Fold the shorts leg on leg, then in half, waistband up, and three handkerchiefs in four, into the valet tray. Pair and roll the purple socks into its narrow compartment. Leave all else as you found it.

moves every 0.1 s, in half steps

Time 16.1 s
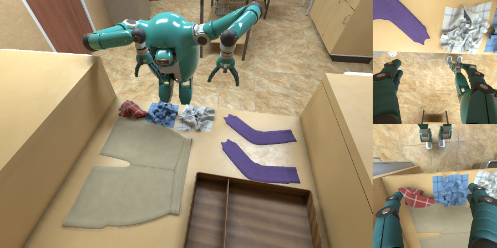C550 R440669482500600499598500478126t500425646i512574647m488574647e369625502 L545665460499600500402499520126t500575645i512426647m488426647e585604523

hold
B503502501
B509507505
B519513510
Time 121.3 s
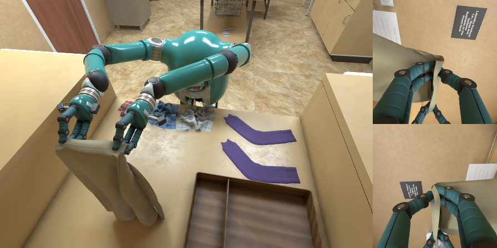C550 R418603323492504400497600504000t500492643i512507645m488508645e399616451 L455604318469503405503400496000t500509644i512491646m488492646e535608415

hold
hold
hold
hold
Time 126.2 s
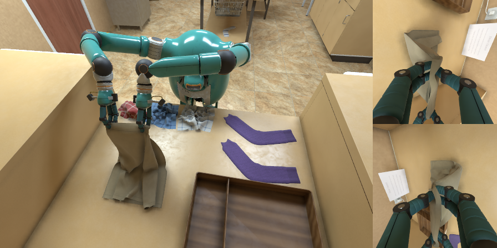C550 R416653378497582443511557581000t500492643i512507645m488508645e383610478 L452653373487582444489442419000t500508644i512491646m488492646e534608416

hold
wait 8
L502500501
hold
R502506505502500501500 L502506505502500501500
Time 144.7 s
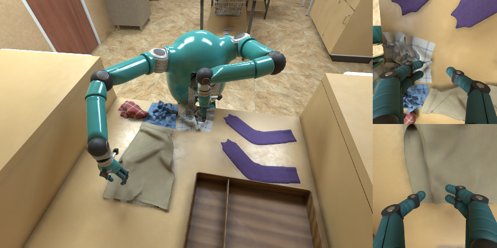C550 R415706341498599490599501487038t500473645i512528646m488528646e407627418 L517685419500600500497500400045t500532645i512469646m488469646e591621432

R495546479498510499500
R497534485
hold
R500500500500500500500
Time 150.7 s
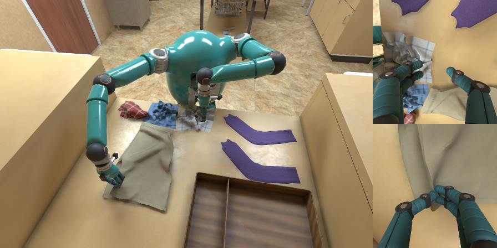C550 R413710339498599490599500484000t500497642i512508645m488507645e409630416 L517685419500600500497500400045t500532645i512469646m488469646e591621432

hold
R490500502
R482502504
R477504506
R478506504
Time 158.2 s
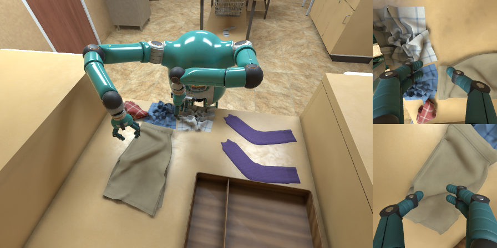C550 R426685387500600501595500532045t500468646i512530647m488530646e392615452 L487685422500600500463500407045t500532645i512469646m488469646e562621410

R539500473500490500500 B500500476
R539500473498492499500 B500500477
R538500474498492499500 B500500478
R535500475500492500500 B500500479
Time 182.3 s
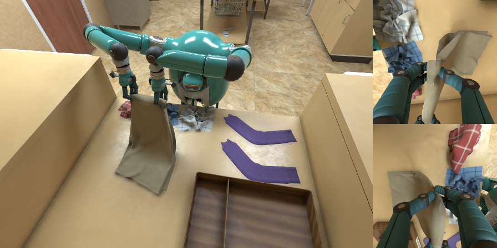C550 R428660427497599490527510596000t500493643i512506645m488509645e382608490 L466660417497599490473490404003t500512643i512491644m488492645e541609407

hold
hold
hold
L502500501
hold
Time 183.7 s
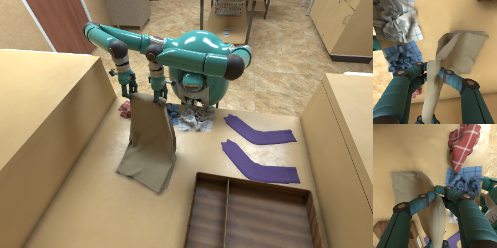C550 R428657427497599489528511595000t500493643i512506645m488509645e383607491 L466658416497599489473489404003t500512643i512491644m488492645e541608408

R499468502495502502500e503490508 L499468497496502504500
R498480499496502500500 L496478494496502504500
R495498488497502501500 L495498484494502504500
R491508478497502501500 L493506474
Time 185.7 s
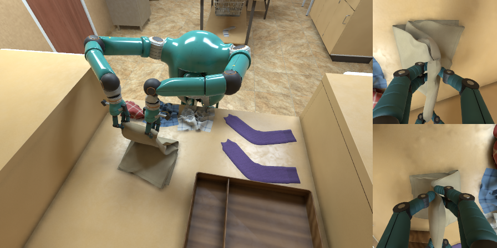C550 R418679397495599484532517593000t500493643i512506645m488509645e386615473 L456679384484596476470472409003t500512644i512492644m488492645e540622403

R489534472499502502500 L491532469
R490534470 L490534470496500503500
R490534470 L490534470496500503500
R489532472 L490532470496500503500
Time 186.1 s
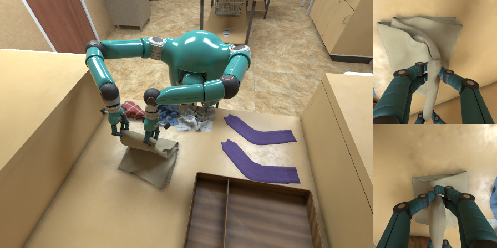C550 R416686390494599484532517593000t500493643i512506645m488509645e388619468 L453686377482595473471469410003t500512644i512492644m488492645e539627402

R491532473 L492532471496500503500
R489532472498502499500e510512480 L491532473495502502500
R489532472 L491532473495502502500
R490528475 L491530473496500503500
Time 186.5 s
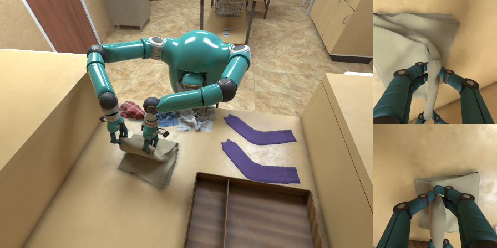C550 R414692385495598484533517593000t500493643i512506645m488509645e390622463 L452692372481594471470466411003t500512644i512492644m488492645e536632403

R492530476 L491530473496500503500
R491528478 L493528474496500503500
R491528478 L492528476496500503500
R491528478500502500500 L493528478496500503500
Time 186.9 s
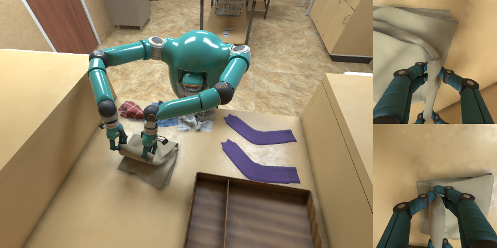C550 R412699380494599484533517593000t500493643i512506645m488509645e392626459 L449699366479593469471464412003t500512644i512492644m488492645e534636403

R493526478 L493528478
R494524481 L494524481497502501500
R495514488 L495512488t500480490
R497504496 L498504495
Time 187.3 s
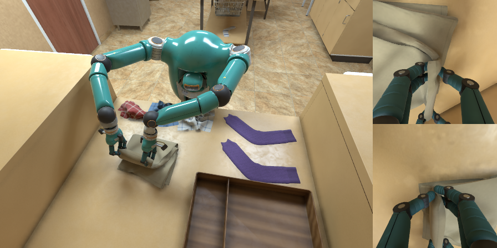C550 R411704376494599484534517593000t500493643i512506645m488509645e394630456 L448703363478592468470463412003t500512644i512492644m488492645e532640404

hold
hold
hold
R499510497 L499508497499498502500
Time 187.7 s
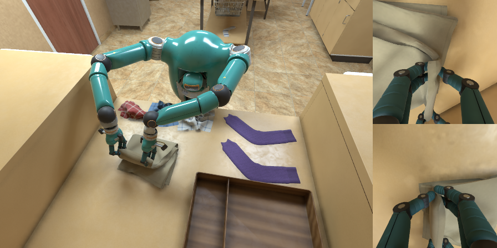C550 R411703376494599484534517592000t500493643i512506645m488509645e394630456 L448703363478592468470462412003t500512644i512492644m488492645e532640404

R498518495 L498516495496498503500
R497522492497500501500 L497522492
R496522491 L497522492497502501500
R496524494 L497522492496502503500
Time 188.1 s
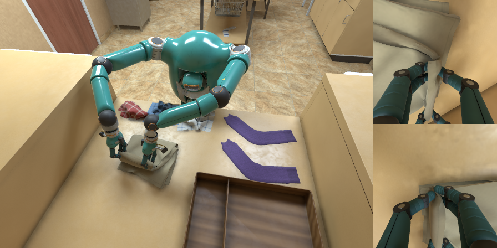C550 R410708375494598483534518592000t500493643i512506645m488508645e395632455 L447708361477591466471460413003t500512644i512492644m488492645e531642404

R496520494 L497520492496500503500
R497512496 L500512496
R498504499
L500500500
hold
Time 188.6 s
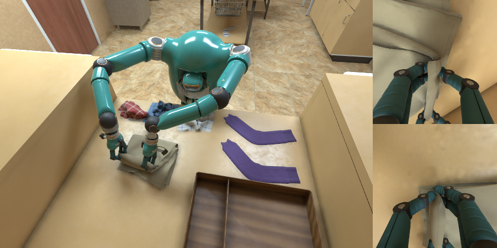C550 R410710374494598483534518592000t500493643i512506645m488508645e395634454 L447710361476591465471459414003t500512644i512492644m488492645e531644404

R498500499
R497500492497500501500t500509495i500494497m500492496 L497498492t500487493i500507497m500507497
R496498487t500499500i500502500m500500499e507494495 L495494484499500502500t500497498i500498500m500498500
R493498483495500502500t500483503i500517502m500515502 L494494481496500504500t500513501i500483502m500484502
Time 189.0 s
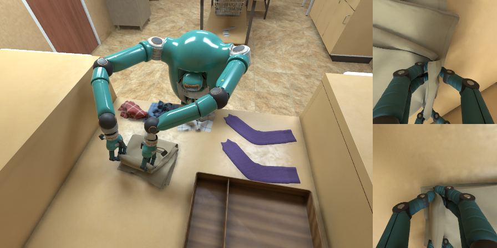C550 R409710372494598481534520592001t500491643i512508645m488510645e396634453 L446710358475590464472458414006t500513644i512490645m488489645e530644405

R493496478492500503500t500490503i500510502m500507502 L494494481493500505500t500506501i500490502m500491502
R494500477491500504500t500483502i500516501m500515501 L493498478491500504500t500515501i500484501m500484501
R492500476489500504500t500495500i500505500m500505500 L490496475490500506500t500505501i500495501m500495501
R491500473489500504500t500490500i500511500m500511500 L491498473490500506500t500510500i500490500m500490500
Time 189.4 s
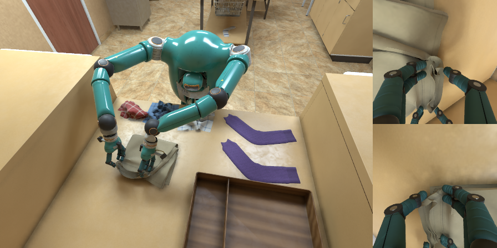C550 R407710367491596474533527590030t500476645i512522646m488523646e397634452 L445709353472587459474451417033t500526646i512476647m488475647e530645405

R489500472488500505500t500497500i500504500m500504500 L492498471490500506500t500503500i500496500m500497500
R491500473488500505500t500493500i500507500m500507500 L491498473490500506500t500505500i500494500m500494500
R493500478489500504500 L493496478489500508500i500497500m500497500
R496496487492500503500 L495496488493500505500
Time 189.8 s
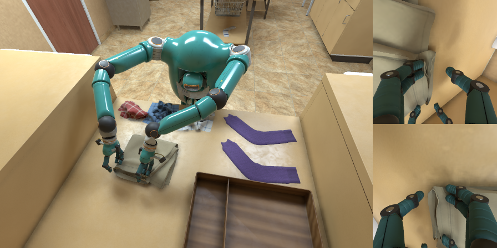C550 R405710362488594467532535588044t500469646i512530646m488530647e398635451 L443708348468582453476444420044t500531646i512470647m488470647e529646405

R498496495495500502500 L498494495496500503500
R499490497498500499500 L501490498500500500500
R500486500503500499500 L505486498
R501480503 L507482499503500499500
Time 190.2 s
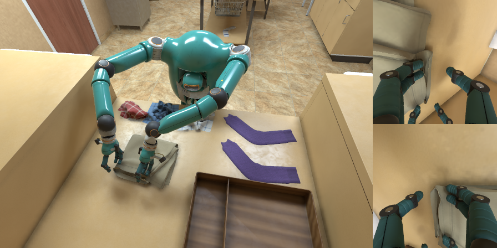C550 R405708361488593466532536588045t500468646i512530646m488531647e397635452 L443706348468582452476444421045t500531646i512469647m488470647e530645405

R503478504503500499500 L508478502504500497500
R502474505504500497500 L511476505504500497500
R500472504504500497500 L511476505
R501470507503500499500 L513476505503500499500
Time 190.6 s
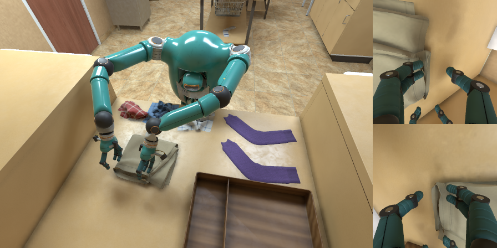C550 R405703362489594469533533589045t500468646i512530646m488531647e397632452 L445701348469583454475446419045t500531646i512469647m488470647e532642404

R504468509503500499500 L514474507504500497500
R504470511504500500500e500476504 L514472507
R504472511 L513476509503500499500
R503484508 L511486505503500499500
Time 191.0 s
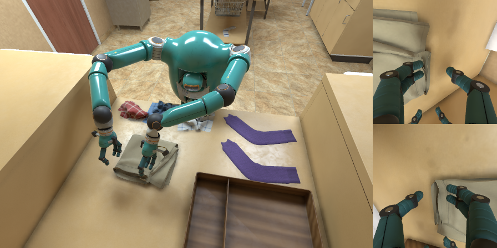C550 R406696365489595471533531589045t500468646i512530646m488531647e397628453 L449696350470584456475448418045t500531646i512469647m488470647e536638402

R501492503
hold
hold
R513490527504498497500t500497500i500503500m500503500 L512490529507498495500t500503500i500497500m500497500
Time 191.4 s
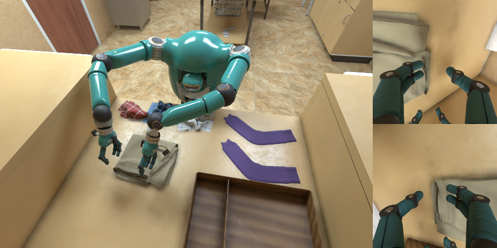C550 R407695365490595471533531589045t500468646i512530646m488531647e397627454 L449695351471585457474449418045t500532646i512469647m488470647e537638402

R528480555509494496500t500496500i500505500m500504500 L527480561514494489500t500504500i500496500m500496500e520464497
R533476573511494496500t500495500i500506500m500506500 L534476578518492487500t500506500i500494500m500494500
R535482576511492496500i500504500m500504500 L536484583521492486500t500503500i500497500m500497500
R534492578513492496500t500494500i500506500m500506500 L537494586523494485500t500506500i500494500m500494500
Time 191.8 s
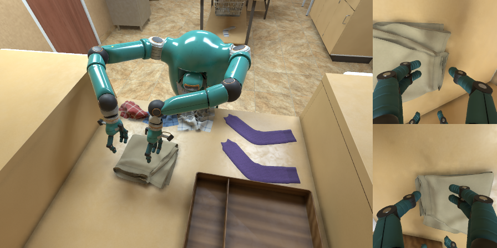C550 R414691381493597477528524593056t500463645i512536646m488536647e391623461 L457691367481592467475463411055t500537646i512464647m488465647e541631401

R534496578513492496500t500496500i500504500m500504500e480482535 L534496587523494485500t500504500i500496500m500496500
R533504577512494495500t500496500i500504500m500504500e483482534 L533502589522492487500t500505500i500495500m500495500
R530510578511494496500 L532510588520492488500
R527524574510494498500m500502500 L531526585517494488500
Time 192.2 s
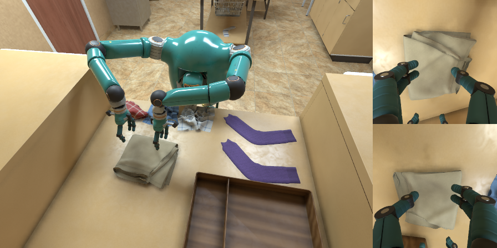C550 R421692398497599485524516596064t500459645i512540646m488540647e387620469 L464692386491598480477478405065t500542646i512460647m488460647e544628401

R526538569510494498500 L527540579516494490500
R523546561508496497500 L524548573514494489500
R518544552507496499500 L520546562513496491500
R511530532 L511530539
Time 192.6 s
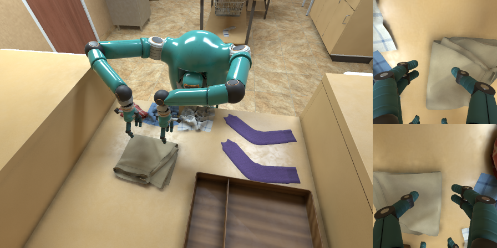C550 R426701410498599490521510597065t500458646i512540646m488541647e384622473 L470702401498599489479489403065t500542646i512459646m488459647e545632400

hold
hold
R500500500
R500502500 L499502497
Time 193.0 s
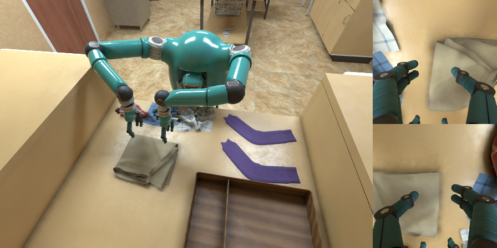C550 R426702410498599490521510597065t500458646i512540646m488541647e384623473 L469702402498599490479490403065t500542646i512459647m488459647e545632400

R497508492 L498508486
R497516483500502500500 L497516474500502500500
R497522480500504500500 L495522470500504500500
R497526483500504500500 L495526475500504500500
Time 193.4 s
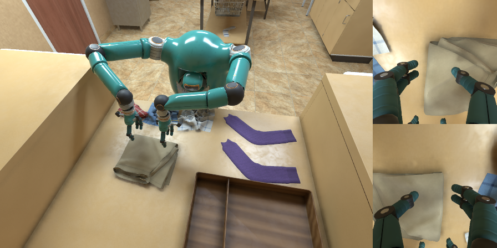C550 R425706407498600490523510597065t500458646i512540646m488541647e384624471 L469706397498599490477490403065t500542646i512459647m488459647e544634400

R497530487500504500500 L496530482
R499532493e504510488 L499534488500502500500
R498534495e503508490 L501536494
R499532497 L499532497
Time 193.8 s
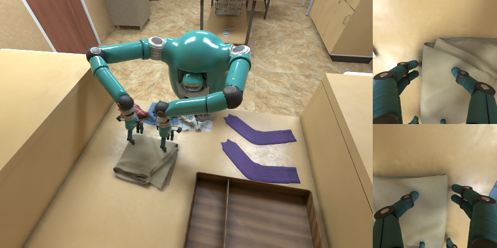C550 R425713406498600491524510597065t500458646i512540646m488541647e385627468 L468713395498600490476490403065t500542646i512459646m488459647e543639399

R500520500 L498518499
hold
hold
hold
hold
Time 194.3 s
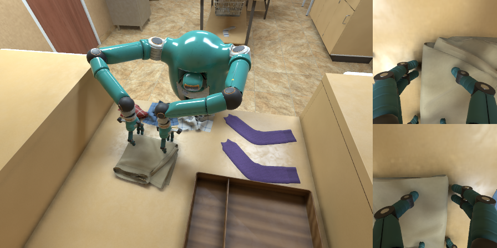C550 R425714406498600490524510597065t500458645i512540646m488541647e385628467 L468715395498599490476490403065t500542646i512459646m488459647e543640399

R500502500 L500504500
R500504500 L500506500
R500506500 L500508500
R498508499 L501506498
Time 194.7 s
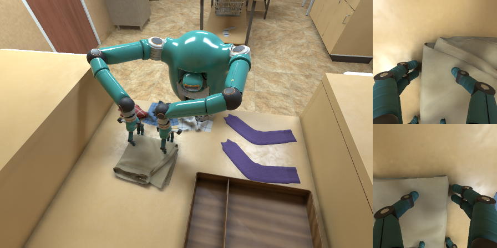C550 R425715406498600490524510597065t500458645i512540646m488541647e385629467 L468716395497599490476490403065t500542646i512459647m488459647e543641399

R499508497 L501506498
R501506498 L501508498
R500506500
Rt500499500
L501508498498500499500
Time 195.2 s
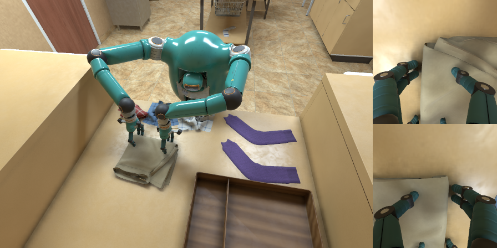C550 R425716406498600491524510597065t500458645i512540646m488541646e386629467 L468716395497600491476490403065t500542646i512459646m488459646e543641400

Ri500501501
L501506498m500499500
Ri500502501
hold
Rm500501501
Ri500500501m500500501 Li500500501m500500501
Rt500505500i500497500m500497500 Lt500495499i500504500m500504500
Rt500510499i500492499m500492499 Lt500489499i500508500m500508500
Rt500516497i500488498m500488498 Lt500484498i500513499m500513499
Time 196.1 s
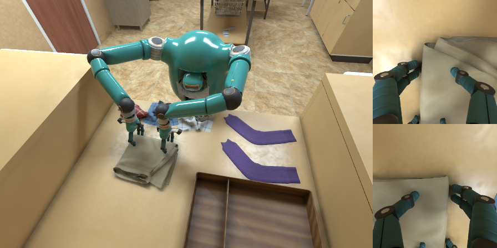C550 R425716406498600491524509597060t500461645i512538646m488539646e386629467 L468716395498600490476490403060t500538645i512461646m488461646e543641399

Rt500514498i500488499m500489499
Rt500497501i500502501m500502501 Lt500503501i500499501m500499501
Rt500492502i500506501 L499504502t500508501i500494501m500494501
Rt500491502i500508501m500507501 Lt500509501i500493501m500492501
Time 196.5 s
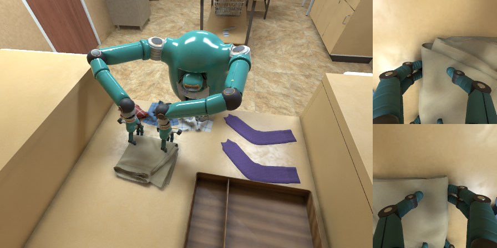C550 R425716406498599490524510597049t500466645i512533646m488533646e386629467 L468716394497599490476489403048t500534645i512468646m488468646e543641400

Rt500493501i500506501 L500506500t500507501i500494501m500493501
Ri500505501m500505501 Lt500505501i500494501m500493501
R500506500t500498500i500502500m500502500 Lt500499501i500498501m500498501
Rt500505499i500497500m500496500 L502508501t500494499i500503500m500503500
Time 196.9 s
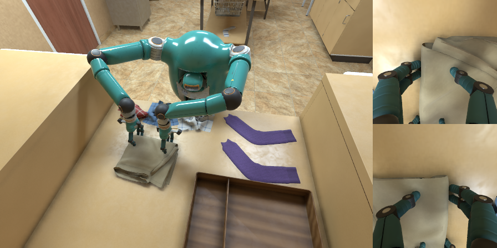C550 R425716405498599490524510597056t500462646i512535646m488535646e386629467 L468716394497599490476489403055t500539646i512466646m488466646e543641400

Rt500513498i500491499m500491499 Lt500487498i500509499m500509499
Rt500520496i500486498m500486498 Lt500482496i500513498m500513498
Rt500523494i500482496m500482496 Lt500483496i500514497m500514497
R500504500t500518495i500485497m500485497 Lt500489498m500510499
